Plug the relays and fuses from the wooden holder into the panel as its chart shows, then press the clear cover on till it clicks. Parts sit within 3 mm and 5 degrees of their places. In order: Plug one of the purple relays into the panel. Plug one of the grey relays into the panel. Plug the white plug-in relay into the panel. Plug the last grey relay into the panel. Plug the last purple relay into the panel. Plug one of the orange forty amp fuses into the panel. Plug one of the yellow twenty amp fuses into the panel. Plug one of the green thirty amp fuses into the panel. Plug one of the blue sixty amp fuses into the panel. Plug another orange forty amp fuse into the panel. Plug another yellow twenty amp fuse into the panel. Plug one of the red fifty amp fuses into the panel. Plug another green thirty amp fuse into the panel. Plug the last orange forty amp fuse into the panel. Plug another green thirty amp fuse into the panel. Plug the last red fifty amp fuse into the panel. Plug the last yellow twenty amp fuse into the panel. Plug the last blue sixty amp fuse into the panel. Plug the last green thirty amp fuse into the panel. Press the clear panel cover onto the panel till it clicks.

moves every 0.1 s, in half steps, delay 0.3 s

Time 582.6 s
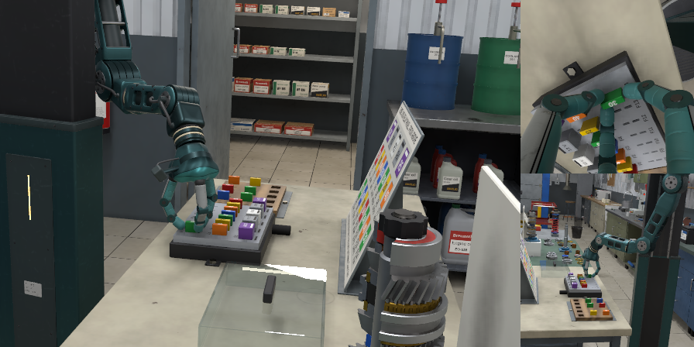C515 R471612551508600499462504592025t500485651i528516650m486508650e419552619

hold
Rm503498500
Rm502499500
hold
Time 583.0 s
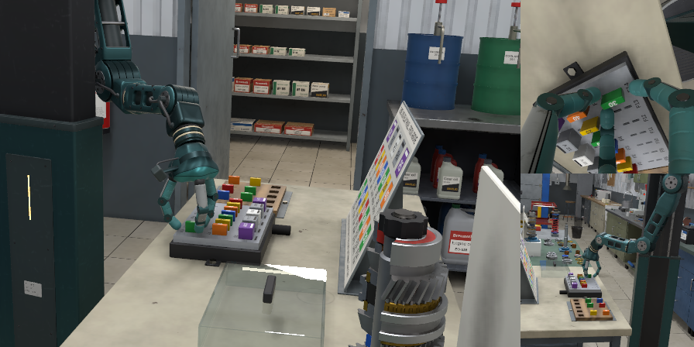C515 R471612551508600499462504592033t500483652i533519651m483510652e418552619

hold
R500492500
R501482502
R502466506
R501454515501500502500
R506458542
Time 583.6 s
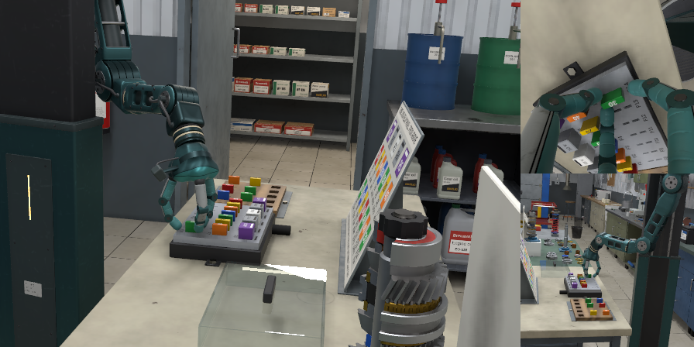C515 R471611551508600499462504592030t500484652i532519652m486508652e418552619

R512472574
R514488597501500502500
R515496607
R516500609
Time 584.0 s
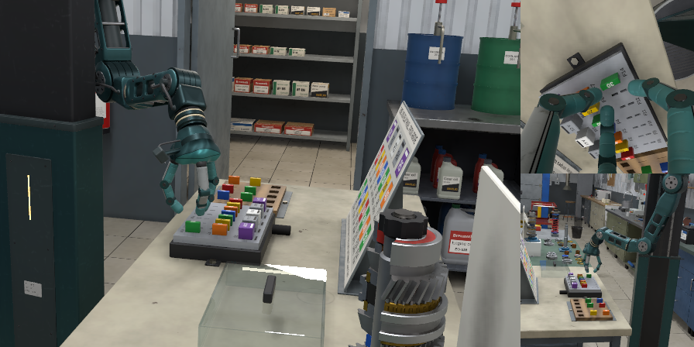C515 R472603555507600499462504592030t500484652i532519652m486508652e418553622

R517502606503500501500
R517502606503500503500
R517500606
R516500609501500504500
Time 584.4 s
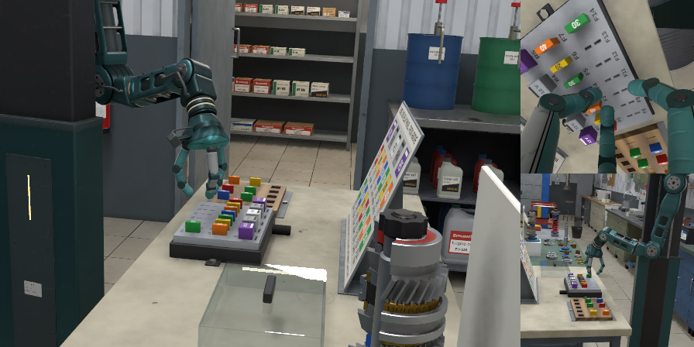C515 R475601577507600498462504592030t500484652i532519652m486508652e412556633

R516500609
R518502608
R517500606503502501500
R517500606503502503500
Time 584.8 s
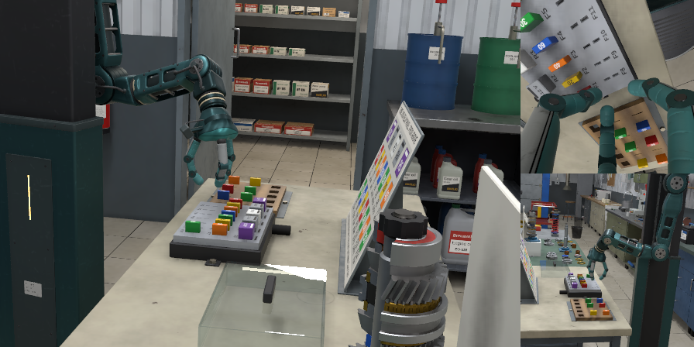C515 R478601600505600499462503592030t500484652i532519652m486508652e408557639

R517500606503500503500
R518502608
R518502608503500503500
R518500608
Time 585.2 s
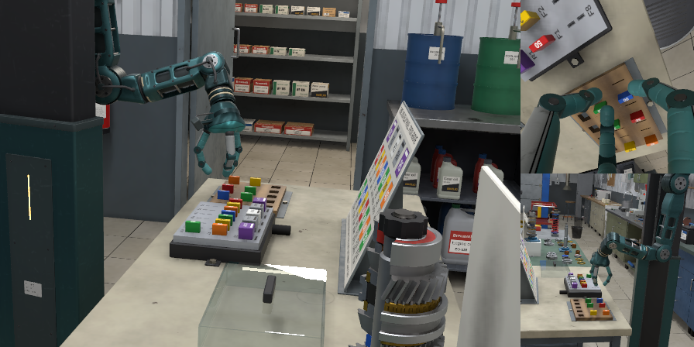C515 R481601623503600499463503593030t500484652i532519652m486508652e408557642

R517500606
R516504602503500503500
R515510594
R512526574
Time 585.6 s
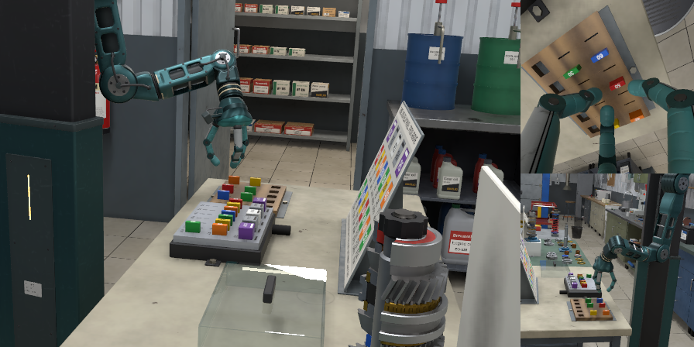C515 R485602646502600499463502593030t500484652i532519652m486508652e414556646

R507542552501500502500
R503552528
R501552510
R500544500
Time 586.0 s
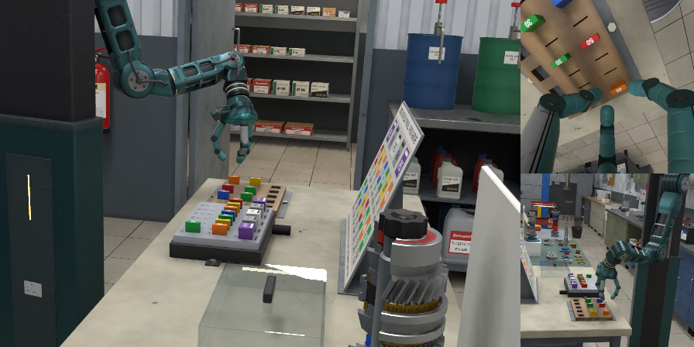C515 R488604666501600499463501593030t500484652i532519652m486508652e422554653

R501534497
R500522500
R500514500
hold
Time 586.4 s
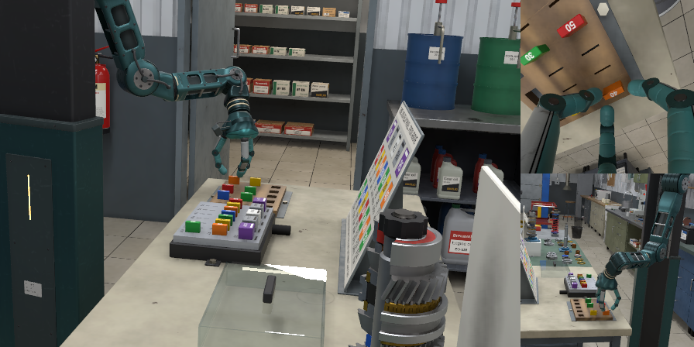C515 R488615670500600500463500593030t500484652i532519652m486508652e424553655

hold
hold
Rt500504500i497498500m504498500
R500502500
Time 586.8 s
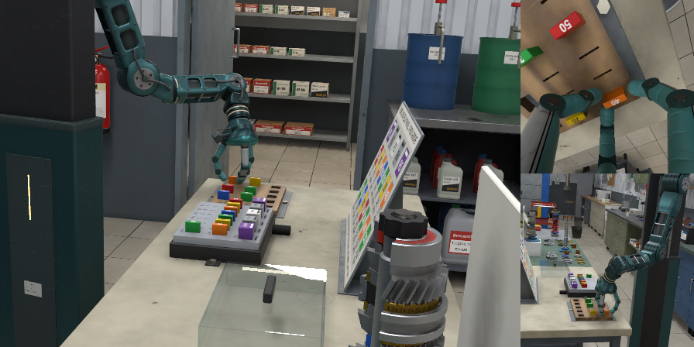C515 R488619669500600500463500593030t500484652i532519652m486508652e424553655

Rt500504500m504498500
Rt500504500i497498501m505497500
Rt500499500i497498501m500500499
R500498500i496498500m500500499
